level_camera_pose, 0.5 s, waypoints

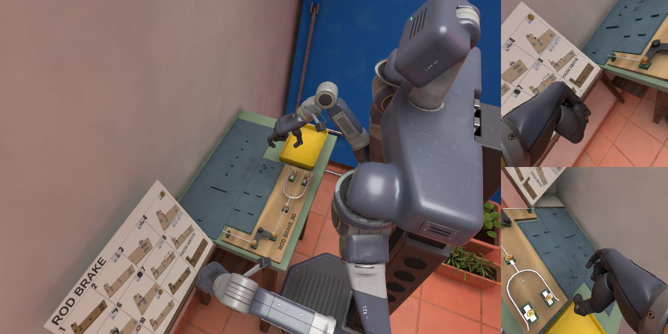R 115 858 822, -1 100 0, -100 -1 -2, 40, tips 15 9 116, 15 84 116, 6 44 74, -10 40 66, -22 39 60. L -89 939 361, 0 100 0, 66 -1 -75, 0, tips 21 -44 80, 18 -47 124, 6 -44 74, -10 -40 66, -22 -39 60. Base. Camera 1005, 0 76 65, 100 0 0
R529715455499600500400499498040t500500500i500500500m500500500r500500500l500500500 L478735340500600500566499425000t500500500i500500500m500500500r500500500l500500500 B500500500

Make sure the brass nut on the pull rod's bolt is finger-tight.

R533712467500600500400500498040r500500499 Li500499500
